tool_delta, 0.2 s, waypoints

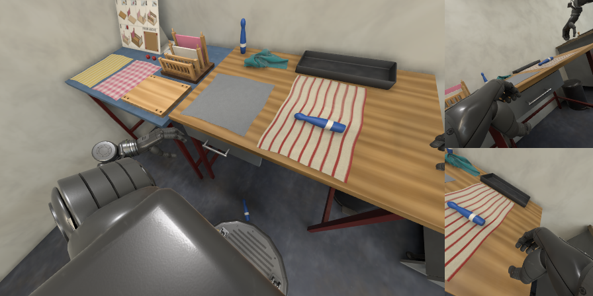R 436 325 158, -15 99 8, 50 0 87, 42, tips 15 18 124, 21 75 126, 4 75 126, -12 76 122, -27 78 109. L -224 458 311, 64 76 11, -62 60 -50, 60, tips 15 -9 124, 21 -84 125, 4 -84 125, -13 -85 122, -28 -86 109. Base. Head 40 49. Camera 1239, -10 84 54, 99 11 0

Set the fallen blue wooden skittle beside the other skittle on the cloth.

R500500500t500500500i500500500m500500500r500500500l500500500 L491532539492496502500t500500500i500499500m500499500r500500500l500500500
